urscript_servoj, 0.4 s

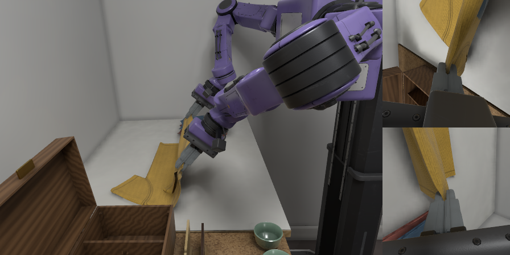R joints 113 52 33 138 1 73 3, 433 -201 928, 64 0 -77, 77 0 64, 4. L joints 89 60 57 137 -2 81 165, 437 184 928, 64 0 -77, -77 1 -64, 4. Torso joints 826. Base. Camera 364 848 1289, 6 -93 -36, -100 -4 -5
servoj([1.9649, 0.8997, 0.5724, 2.4171, 0.0202, 1.2683, 0.0526]) # right
rq_move(244) # right
servoj([1.5590, 1.0460, 0.9982, 2.3958, -0.0431, 1.4195, 2.8811]) # left
rq_move(244) # left
set_torso([0.826])
set_base([0.000, 0.000, 0.0000])

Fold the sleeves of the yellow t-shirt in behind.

servoj([1.8249, 0.8595, 0.5159, 2.4437, -0.2157, 1.3821, 0.1570]) # right
servoj([1.3626, 1.0608, 0.9973, 2.4226, -0.2788, 1.4850, 2.9251]) # left
